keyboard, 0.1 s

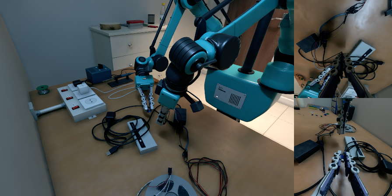R 11 376 533, 15 39 -91, -99 0 -16, 10. L 54 349 419, -16 95 26, -45 16 -88, 1. Camera 429, 1 53 85, 100 -1 0

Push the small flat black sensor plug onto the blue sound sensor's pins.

R> x5 L> a2 r1 w2 i1 e4 j1 x1
